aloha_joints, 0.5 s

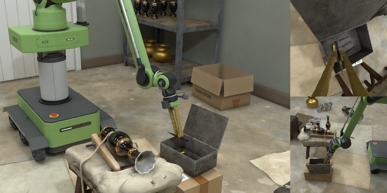R joints -22 79 159 -3 71 -65, 814 304 268, 32 8 -94, 95 -5 32, 8. Torso joints 21. Camera 1983 -653 1026, -78 51 -36, 55 84 1
[-0.386, 1.381, 2.776, -0.055, 1.234, -1.137, 0.08, 0.021]

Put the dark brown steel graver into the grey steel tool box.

[-0.389, 1.453, 2.782, -0.063, 1.248, -1.163, 0.22, 0.021]
